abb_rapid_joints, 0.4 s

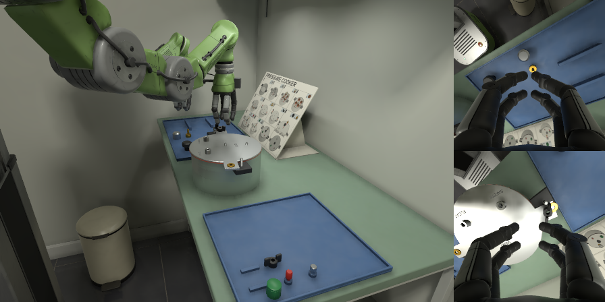R joints -40 38 21 51 124 142 116, 519 171 186, 1 1 -100, 67 74 1, 31, tips 18 -23 146, 18 24 146, -18 24 146, -18 -24 146. L joints 38 15 41 56 122 146 -44, 476 508 149, 0 -1 -100, 60 80 -1, 5, tips 19 10 147, 18 -11 147, -18 -11 147, -18 11 146. Torso joints 782. Base. Camera 141 -639 465, 39 83 -41, 90 -43 -1
T_ROB_R: MoveAbsJ [-40.0,38.4,21.4,51.1,124.3,142.3,116.3], vmax, fine, tool0;
T_ROB_R: g_MoveTo 31.0;
T_ROB_R: Set_thumb [18.3,-23.5,146.5];
T_ROB_R: Set_index [18.4,23.5,146.5];
T_ROB_R: Set_middle [-18.4,24.1,146.2];
T_ROB_R: Set_ring [-18.4,-23.9,146.0];
T_ROB_L: MoveAbsJ [38.2,14.9,41.3,55.7,121.6,146.3,-43.5], vmax, fine, tool0;
T_ROB_L: g_MoveTo 4.7;
T_ROB_L: Set_thumb [18.6,10.2,146.9];
T_ROB_L: Set_index [18.4,-10.6,146.5];
T_ROB_L: Set_middle [-18.4,-10.5,146.7];
T_ROB_L: Set_ring [-18.4,10.6,146.5];
Set_torso [782.3];
Set_base [0.0,0.0,0.0];

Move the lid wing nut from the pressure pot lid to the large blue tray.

T_ROB_R: MoveAbsJ [-30.2,13.7,44.9,58.3,110.2,159.0,92.6], vmax, fine, tool0;
T_ROB_R: g_MoveTo 31.1;
T_ROB_R: Set_thumb [18.3,-23.6,146.4];
T_ROB_R: Set_index [18.4,23.6,146.4];
T_ROB_R: Set_middle [-18.4,24.5,146.1];
T_ROB_R: Set_ring [-18.4,-23.6,145.8];
T_ROB_L: MoveAbsJ [38.3,15.1,41.1,55.7,121.8,146.1,-43.4], vmax, fine, tool0;
T_ROB_L: Set_index [18.4,-10.9,146.9];
T_ROB_L: Set_middle [-18.4,-10.8,147.0];
T_ROB_L: Set_ring [-18.4,10.0,146.9];
